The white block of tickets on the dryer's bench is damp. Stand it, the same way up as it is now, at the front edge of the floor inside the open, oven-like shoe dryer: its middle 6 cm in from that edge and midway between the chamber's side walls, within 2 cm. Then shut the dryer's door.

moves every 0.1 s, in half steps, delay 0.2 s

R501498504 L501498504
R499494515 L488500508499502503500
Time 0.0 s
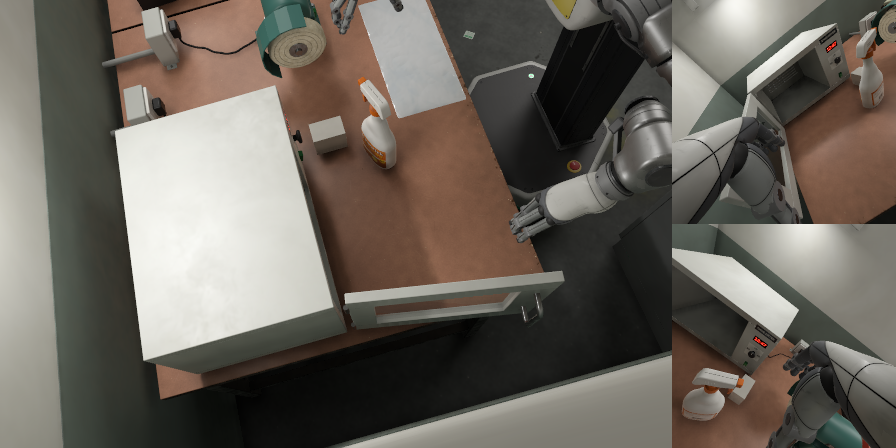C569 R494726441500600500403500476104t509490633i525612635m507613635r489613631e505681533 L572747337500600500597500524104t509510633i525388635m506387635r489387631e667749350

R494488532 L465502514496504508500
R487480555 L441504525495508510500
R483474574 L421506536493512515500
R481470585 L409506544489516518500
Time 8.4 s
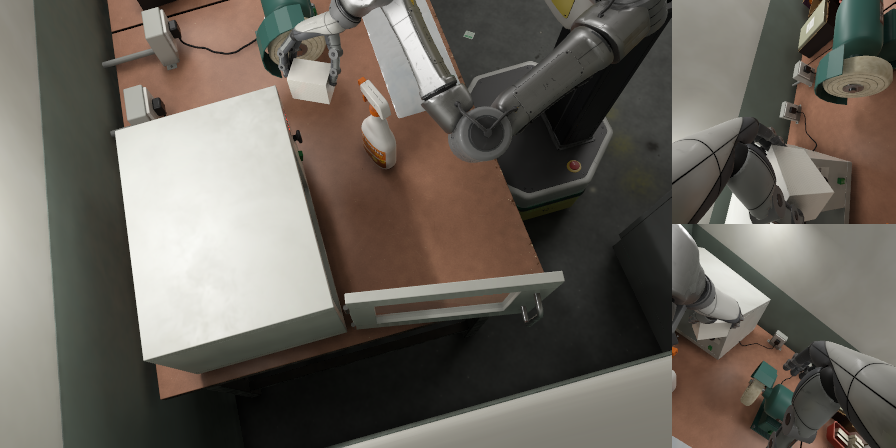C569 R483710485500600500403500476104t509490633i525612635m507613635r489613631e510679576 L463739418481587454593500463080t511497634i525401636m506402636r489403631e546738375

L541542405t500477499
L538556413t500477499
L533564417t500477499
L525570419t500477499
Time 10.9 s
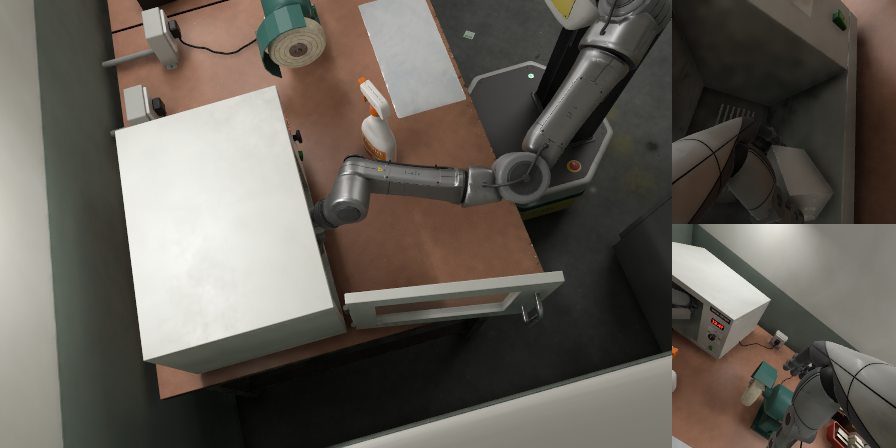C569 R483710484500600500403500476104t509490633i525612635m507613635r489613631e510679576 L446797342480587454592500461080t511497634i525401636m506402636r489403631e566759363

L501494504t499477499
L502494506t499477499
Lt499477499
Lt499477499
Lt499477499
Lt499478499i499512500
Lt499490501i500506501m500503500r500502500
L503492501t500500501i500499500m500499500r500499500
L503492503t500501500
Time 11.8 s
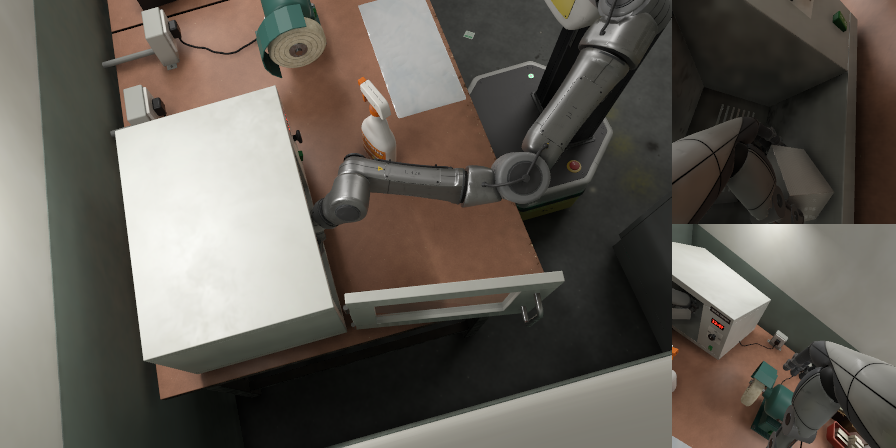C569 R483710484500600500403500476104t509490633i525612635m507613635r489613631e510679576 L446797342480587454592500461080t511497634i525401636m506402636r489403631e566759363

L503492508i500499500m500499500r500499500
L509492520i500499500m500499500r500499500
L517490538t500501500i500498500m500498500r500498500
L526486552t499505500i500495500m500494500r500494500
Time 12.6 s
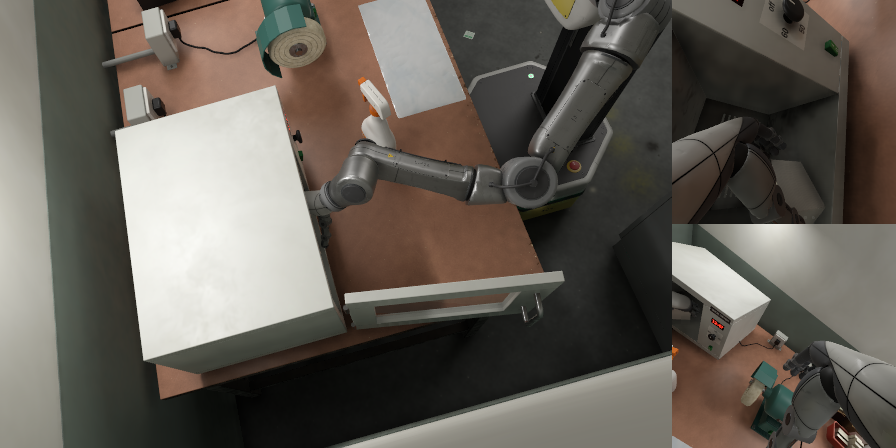C569 R484710484500600500403500476104t509490633i525612635m507613635r489613631e510679576 L451794352480586454592500461095t510505634i525394636m507394636r489395631e570761361

L583446482510484499500e557478457
L589436469512484498500e563470455
L589434463512484498500e564470459
L586432460512484498500e563464461
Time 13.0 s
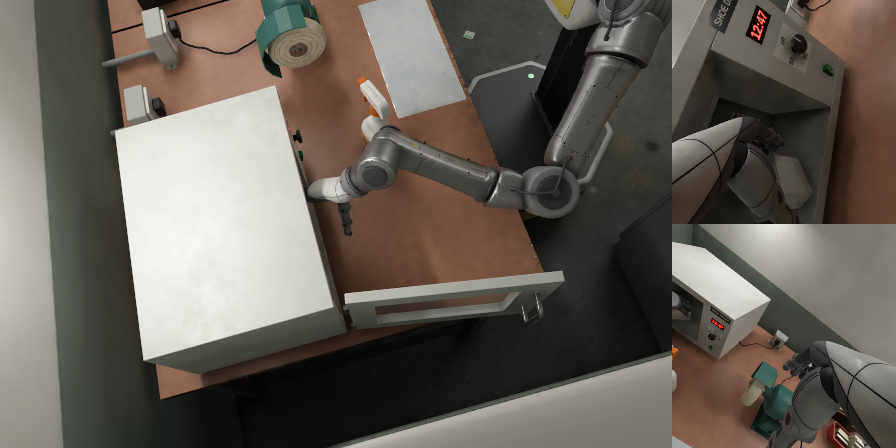C569 R483710484500600500403500476104t509490633i525612635m507613635r489613631e510679576 L464785354483589457595502468104t509510633i525388635m507388636r489387631e580760354

L585432458514484497500
L584432454514486497500
L583430452512488498500
L580430451512488498500
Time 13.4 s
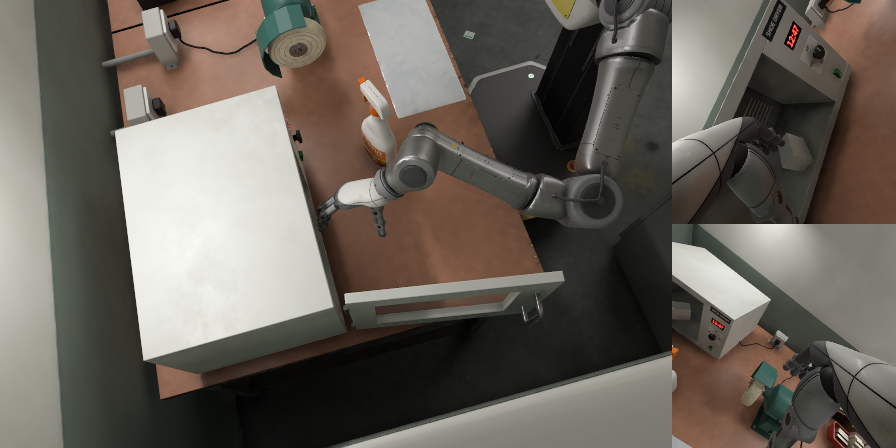C569 R484710484500600500403500476104t509490633i525612635m507613635r489613631e510679576 L482772346488592463598504479104t509510633i525388635m507388636r489387631e595753346

L580430449512488498500
L581432447512488498500
L580434445512488498500
L580436443512490498500
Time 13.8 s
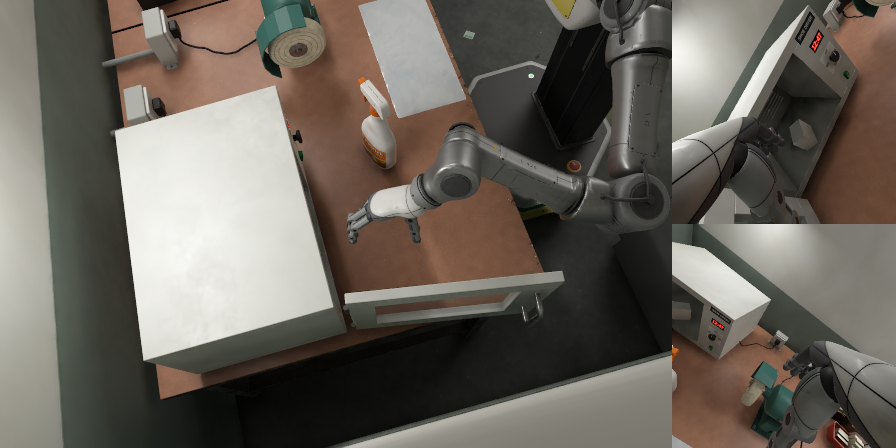C569 R484710484500600500403500476104t509490633i525612635m507613635r489613631e510679576 L499758336491595470599505488104t509510633i525388635m507388636r489387631e610743340

L581440440512492498500
L582442438512492498500
L582448438512492498500e547468501
L583454435509492497500e541478503
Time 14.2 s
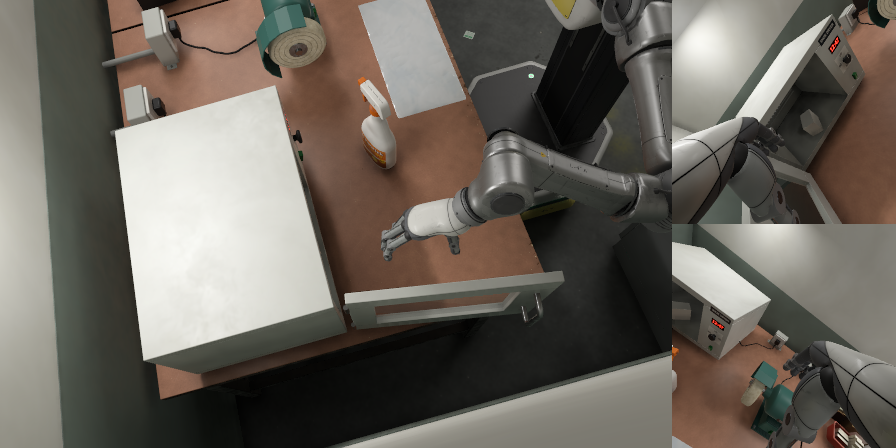C569 R484710484500600500403500476104t509490633i525612635m507613635r489613631e510679576 L516746324494597478600505495104t509510633i525388635m507388636r489387631e624732338

L584464431509492497500e533490503
L586478430512494498500e528500503
L588496430512496498500
L585518435509496497500
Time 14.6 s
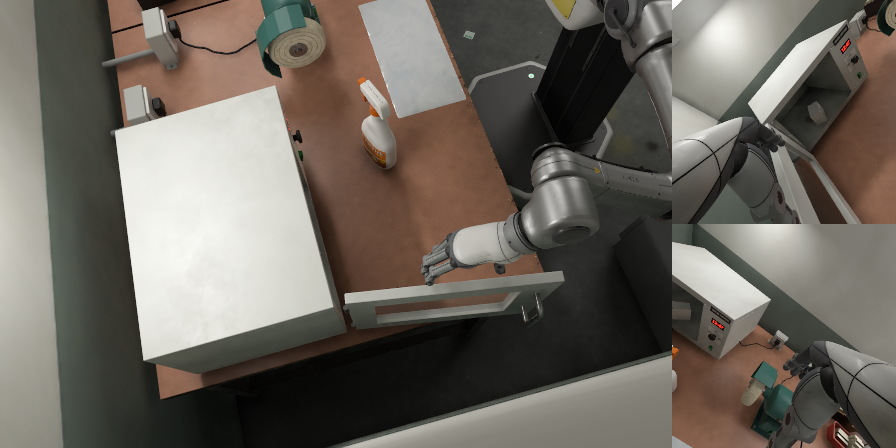C569 R484710484500600500403500476104t509490633i525612635m507613635r489613631e510679576 L535736308495599487600505502104t509510633i525388635m507388636r489387631e636728338

L579540447509496497500
L563550468508496497500
L545550491508498497500
L527534504
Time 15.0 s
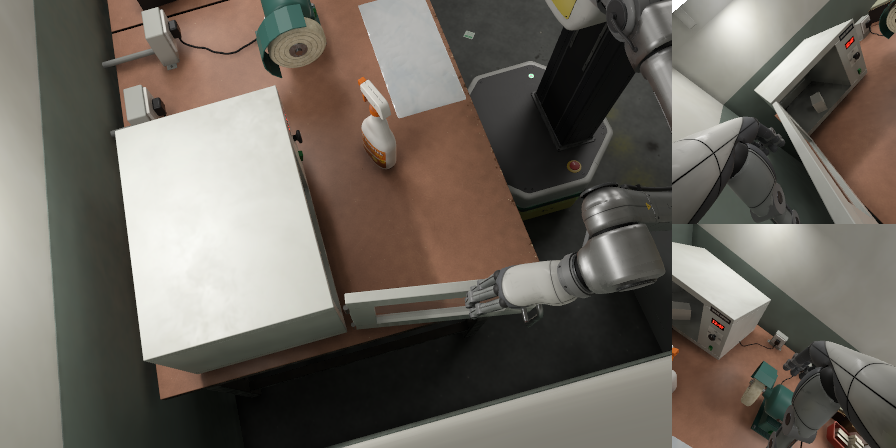C569 R484710484500600500403500476104t509490633i525612635m507613635r489613631e510679576 L550739297496600494600504504104t509510633i525388635m507388636r489387631e641732339

L510514505
hold
hold
hold
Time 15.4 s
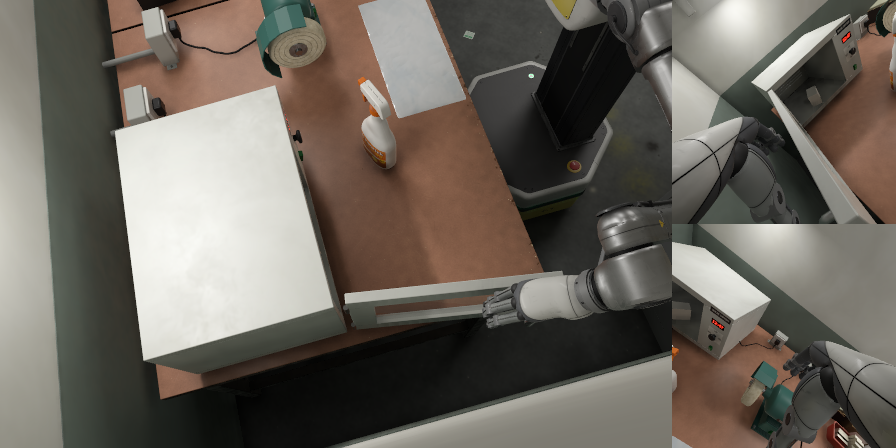C569 R484710484500600500403500476104t509490633i525612635m507613635r489613631e510679576 L556747295497600497600503505104t509510633i525388635m507388636r489387631e645738340

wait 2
L501500504
hold
L501498504
hold
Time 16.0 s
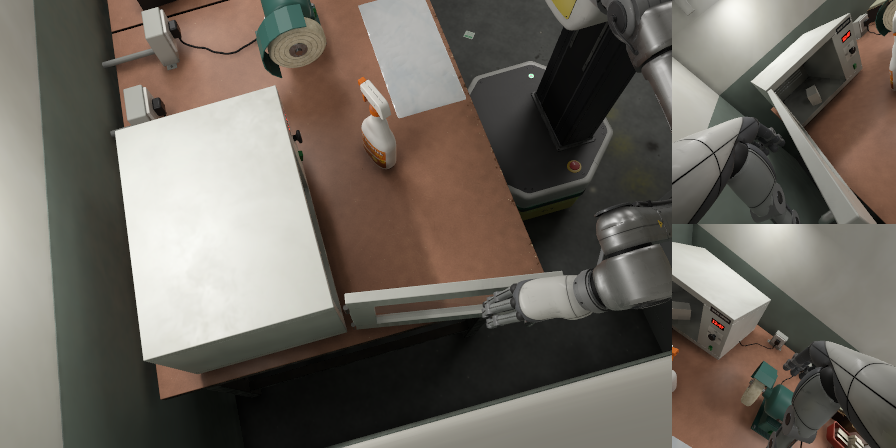C569 R484710484500600500403500476104t509490633i525612635m507613635r489613631e510679576 L556747295497600497600503505104t509510633i525388635m507388636r489387631e645739340

hold
L501506521
L499512540503502503500
L500514561499506509500
L500510574493510515500
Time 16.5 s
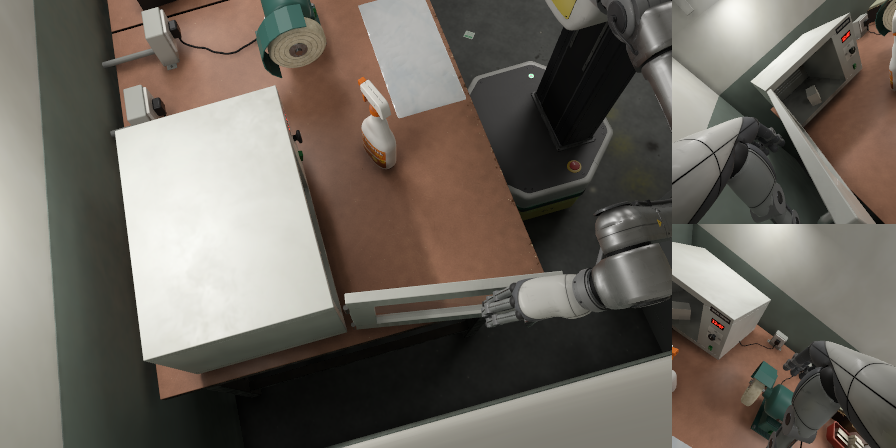C569 R483710484500600500403500476104t509490633i525612635m507613635r489613631e510679576 L556748298497600497600503505104t509510633i525388635m507388636r489387631e646741341

L493510591488516521500
L483508603486518526500
L471510605483518525500
L461510602483518523500
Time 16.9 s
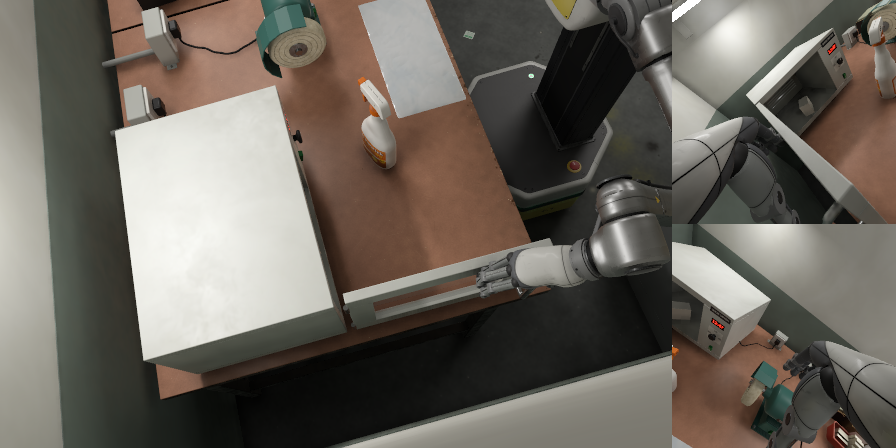C569 R484710484500600500403500476104t509490633i525612635m507613635r489613631e510679576 L554751311487599493599513498104t509510633i525388635m507388636r489387631e651751344

L450510600481518524500
L442508594480518522500
L435508588479518520500
L429508582477516520500
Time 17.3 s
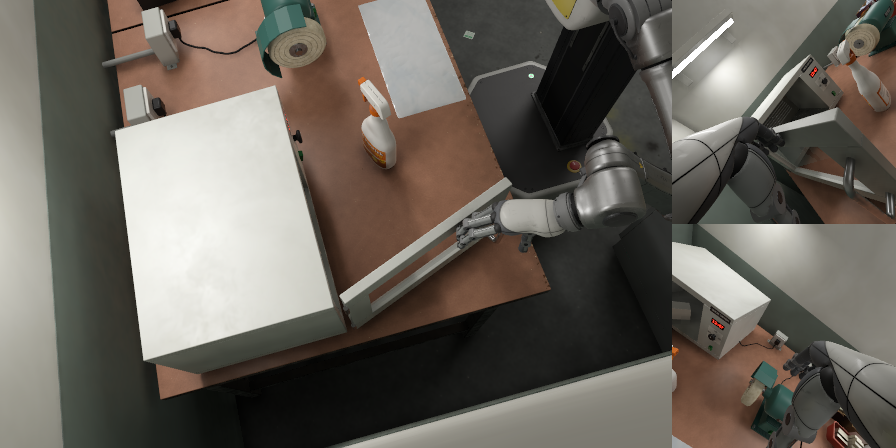C569 R484710484500600500403500476104t509490633i525612635m507613635r489613631e510679576 L546753332469593483594528483104t509510633i525388635m507388636r489387631e652765350

L422508575477514519500
L418506569476514517500e432536506
L413508562474514517500
L409508555474512515500
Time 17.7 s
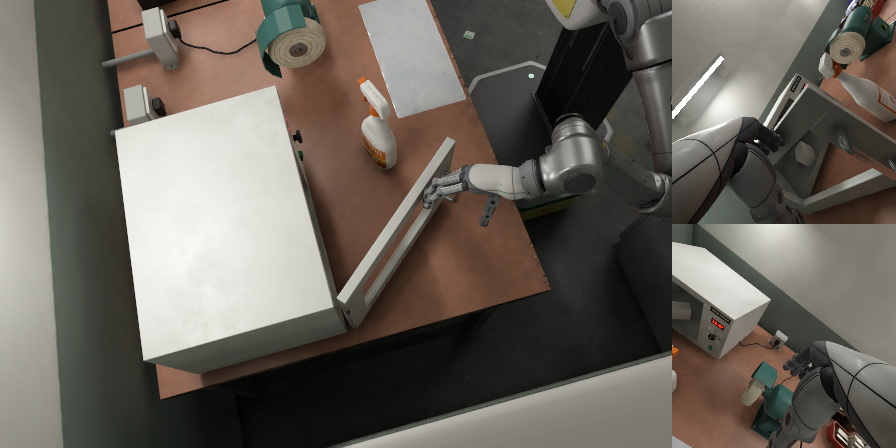C569 R484710484500600500403500476104t509490633i525612635m507613635r489613631e510679576 L528755350453583471586537465104t509510633i525388635m507388636r489387631e641774352

L410510546475510513500
L411508537477508512500
L416506527477508512500
L424504518478508510500
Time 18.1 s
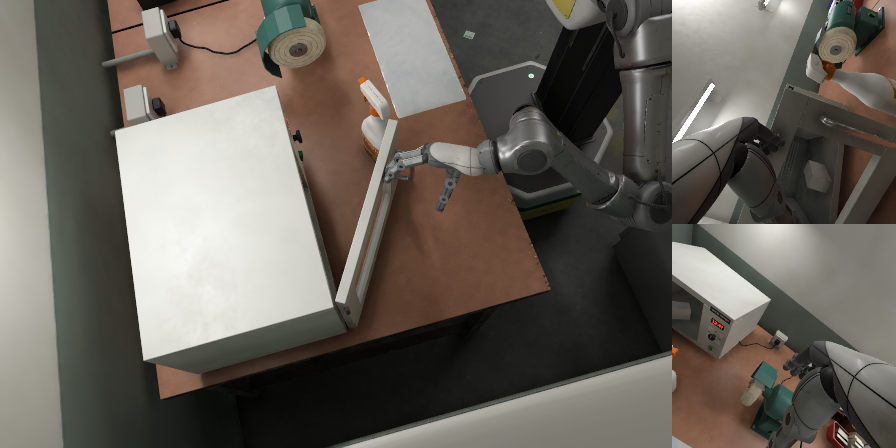C569 R483710484500600500403500476104t509490633i525612635m507613635r489613631e510679576 L511756359443573462580538453104t509510633i525388635m507388636r489387631e628778353

L429504510479506507500e436514516
L436504505481504507500
L443502501483502506500
L449502499485502505500
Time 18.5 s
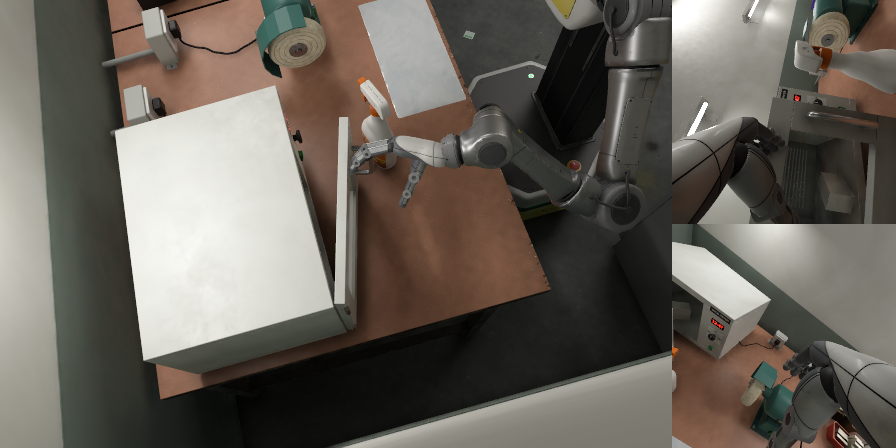C569 R484710484500600500403500476104t509490633i525612635m507613635r489613631e510679576 L494757363437563455575535443104t509510633i525388635m507388636r489387631e614782356

L457500498487502505500
L463500498489502504500
L470498498489502504500
L473498496491502503500
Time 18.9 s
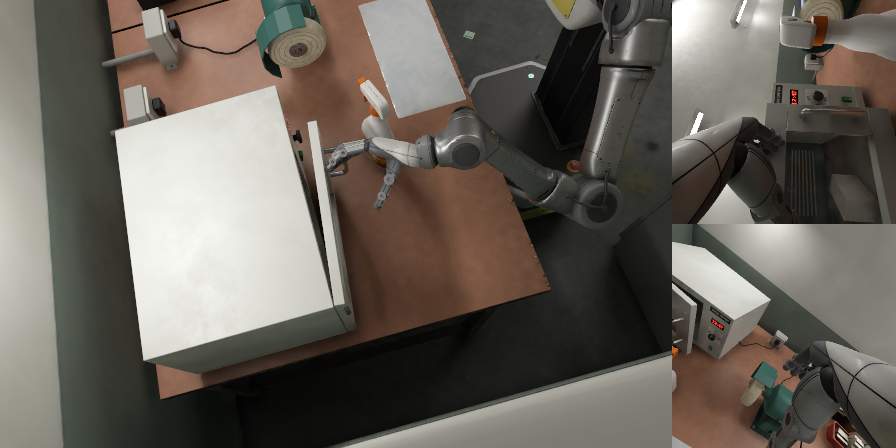C569 R483710484500600500403500476104t509490633i525612635m507613635r489613631e510679576 L482757363434555449573531439104t509510633i525388635m507388636r489387631e605782358

L475498496492500503500r500499500
L473500496494498500500
L471502495496494499500r498494499
L468504494499490498500m499496499r497491499
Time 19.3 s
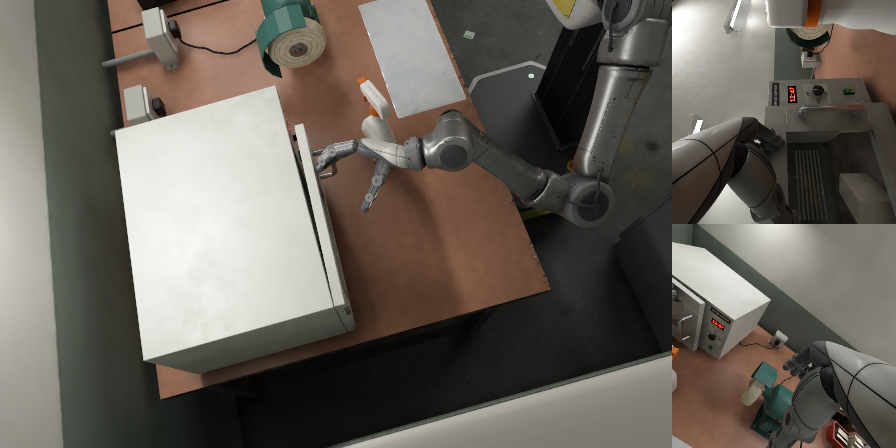C569 R484710485500600500403500476104t509490633i525612635m507613635r489613631e510679576 L476757362431549446571528435104t509510633i525388635m507389636r491392632e600782359

R496502499 L471506491m498494499r496489499
Lm498492499r496487498
Lm498491499r495485498
Lm497490499r494483497
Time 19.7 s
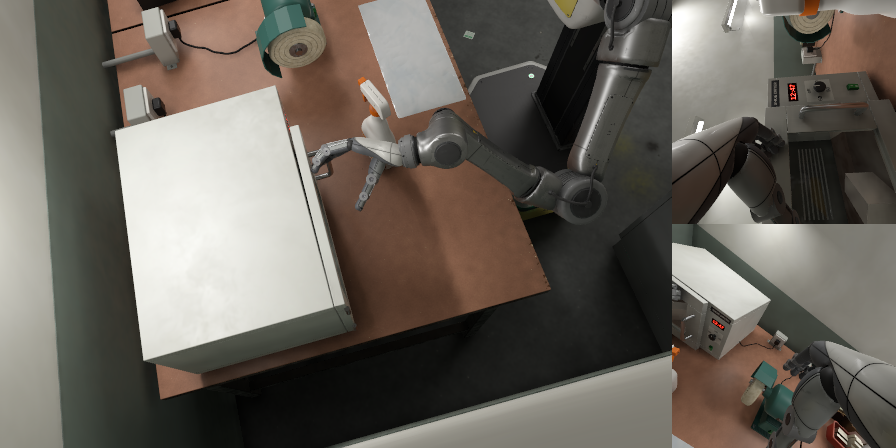C569 R484710485500600500403500476104t509490633i525612635m507613635r489613631e510679575 L473756363431547444571528436104t509510633i525388635m508392635r492396632e597783361

Lm497490499r494482497
L487504494m497489499r493481496
L510496503r492479495
L543484515m498489499r492478495
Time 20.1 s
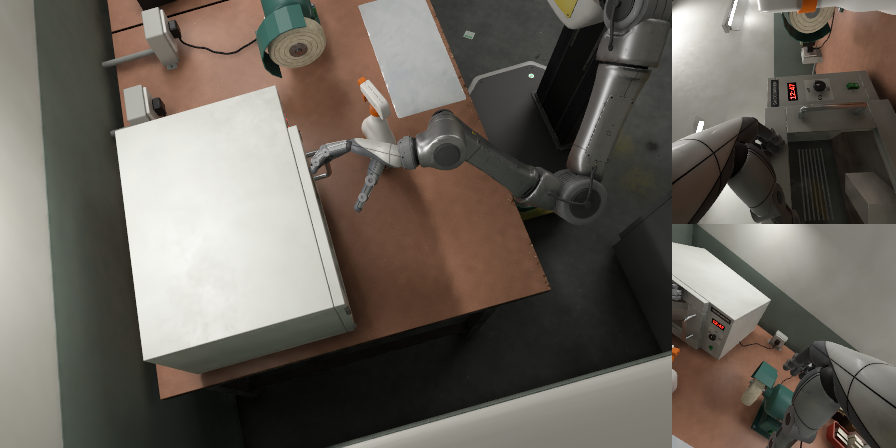C569 R484710484500600500403500476104t509490633i525612635m507613635r489613631e510679575 L473757362431546444571529436104t509510633i525388635m507391635r491394632e598783361

L574474523r494483495
R506496506 L598472527m502504501r501502500e555504487
L598476526m502507501r505511503e554504490
L583482520r505512503e550500491
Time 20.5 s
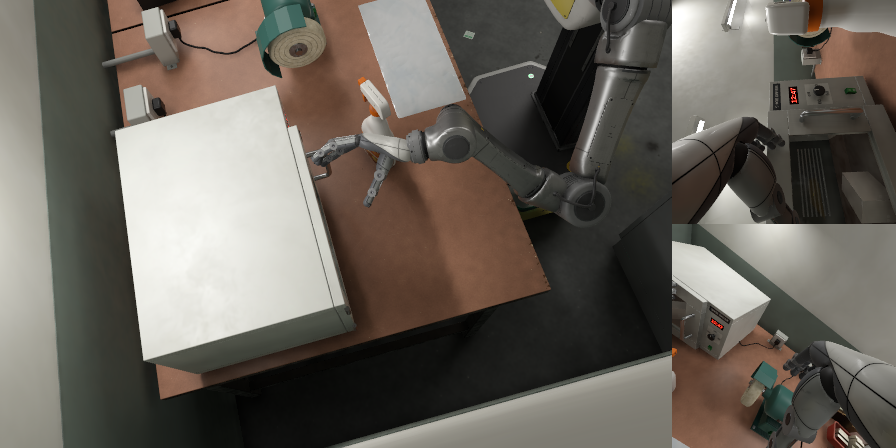C569 R483711484501600500403501476104t509490633i525612635m507613635r489613631e510679576 L480755365433548444573528437104t509510633i525388635m504380634r483373628e602783359

L551490512r503508502e532498493
L521494505e509498497
L503498503
hold
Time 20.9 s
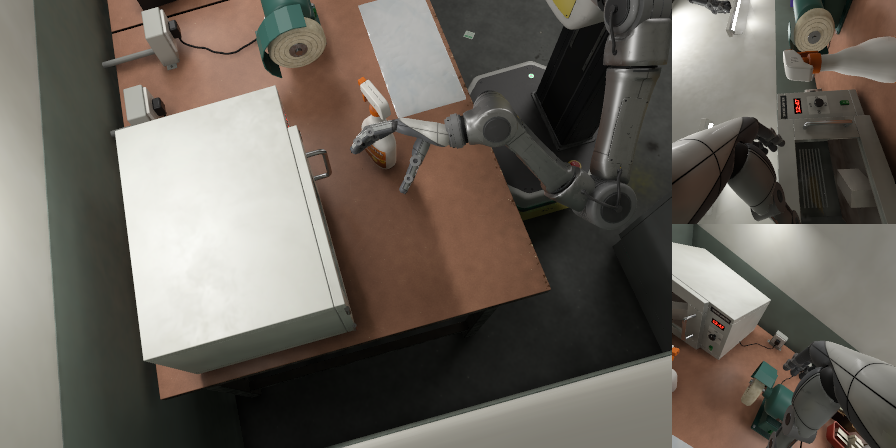C569 R484710484500600500403500476104t509490633i525612635m507613635r489613631e510679576 L497751369433548443573528438104t509510633i525388635m506387635r488386631e613784357

hold
hold
R503498501
L503498501
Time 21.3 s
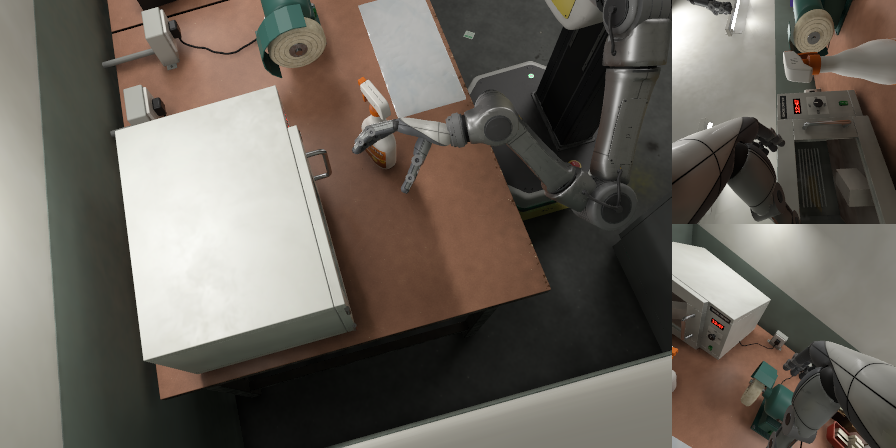C569 R483710484500600500403500476104t509490633i525612635m507613635r489613631e510679576 L497751369434549443574527438104t509510633i525388635m506387635r488387631e613784357

hold
hold
L503496501
hold
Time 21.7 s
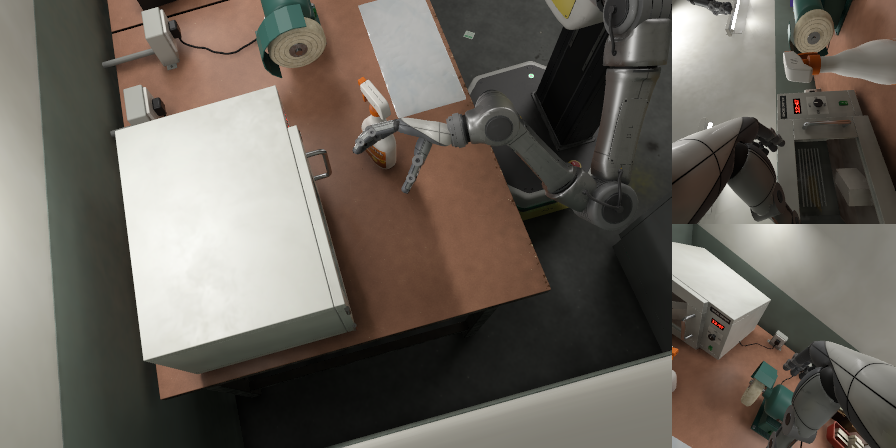C569 R483710484500600500403500476104t509490633i525612635m507613635r489613631e510679576 L497751369434549443574527438104t509510633i525388635m506387635r488387631e613784357

hold
hold
hold
hold
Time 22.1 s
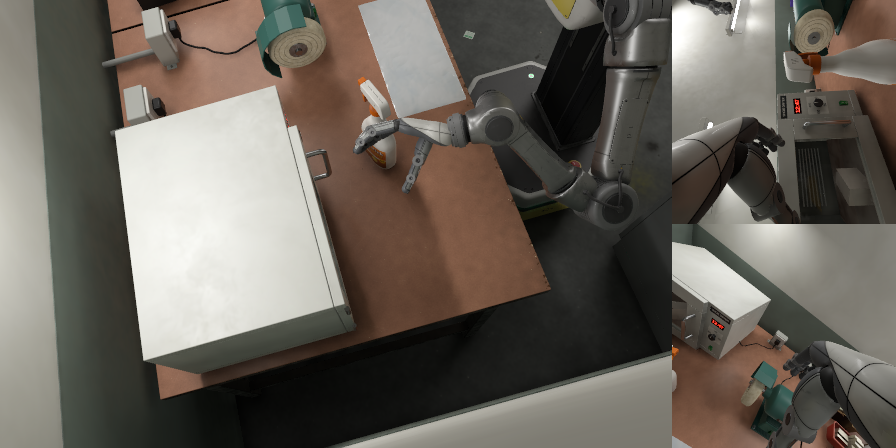C569 R484710484500600500403500476104t509490633i525612635m507613635r489613631e510679576 L498751369434549443574527438104t509510633i525388635m506387635r488387631e613784357

hold
hold
hold
hold
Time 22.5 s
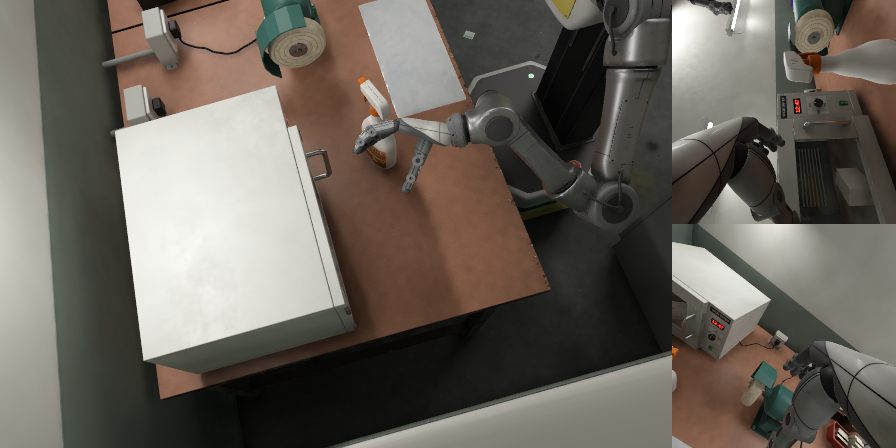C569 R483710484500600500403500476104t509490633i525612635m507613635r489613631e510679576 L498751369434549443574527438104t509510633i525388635m506387635r488387631e613784357

done
